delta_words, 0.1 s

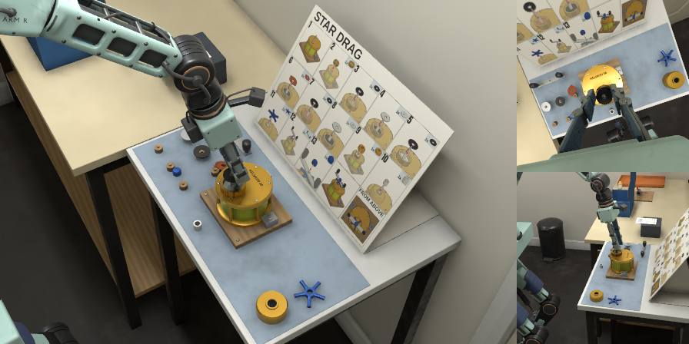R -31 927 807, 24 96 11, 42 1 -91, 35. Base. Camera 1857, 1 76 65, 100 -1 0

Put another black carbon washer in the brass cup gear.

R down 9 close 4 B500500500
